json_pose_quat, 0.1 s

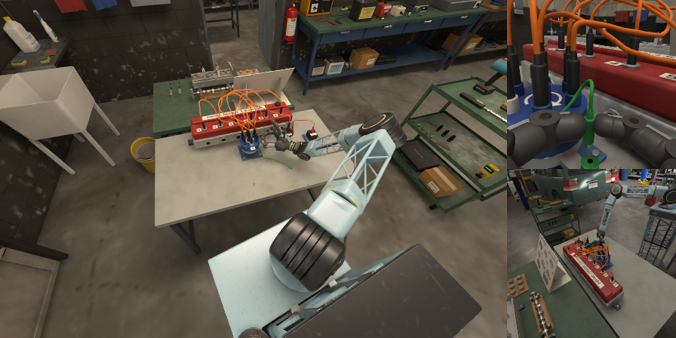R 768 -283 115, 83 55 -4, 55 -83 0, 5, tips 0 -17 158, 30 116 164, 0 11 161, -30 119 162. Base. Camera 6 170 978, 53 -27 -81, -45 -89 0
{"arm": {"position": [0.768, -0.283, 0.115], "rotation": [0.202, -0.690, -0.207, -0.664], "gripper": 0.005, "thumb": [0.000, -0.017, 0.158], "index": [0.030, 0.116, 0.164], "middle": [0.000, 0.011, 0.161], "ring": [-0.030, 0.119, 0.162]}, "base": [0.000, 0.000, 0.000]}

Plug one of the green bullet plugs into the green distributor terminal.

{"arm": {"position": [0.766, -0.287, 0.111], "rotation": [0.197, -0.689, -0.211, -0.664], "gripper": 0.000, "thumb": [0.000, -0.013, 0.156], "middle": [0.000, 0.006, 0.158], "ring": [-0.030, 0.120, 0.161]}}
